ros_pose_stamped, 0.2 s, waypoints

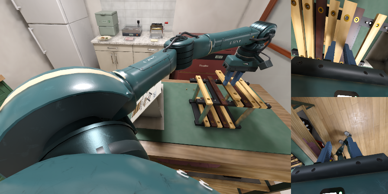R 388 -391 322, 0 1 -100, -73 -68 0, 46. L 635 226 252, 0 0 -100, -79 62 0, 23. Base. Head 57 43. Camera 74 70 566, 40 62 -68, 84 -54 0
right_pose: {position: {x: 0.3878, y: -0.3911, z: 0.3216}, orientation: {x: -0.918, y: 0.397, z: 0.004, w: 0.003}}
right_gripper: {position: 0.0455}
left_pose: {position: {x: 0.6353, y: 0.2260, z: 0.2517}, orientation: {x: 0.437, y: -0.899, z: -0.001, w: 0.000}}
left_gripper: {position: 0.0229}
base: {forward: 0.0000, left: 0.0000, turn_left: 0.000}
head: {pan: 0.999, tilt: 0.750}

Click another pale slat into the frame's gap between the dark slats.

right_pose: {position: {x: 0.3878, y: -0.3913, z: 0.3215}, orientation: {x: -0.918, y: 0.397, z: 0.004, w: 0.003}}
left_pose: {position: {x: 0.6349, y: 0.2262, z: 0.2392}, orientation: {x: 0.438, y: -0.899, z: -0.001, w: 0.000}}
left_gripper: {position: 0.0000}
head: {pan: 0.997, tilt: 0.749}
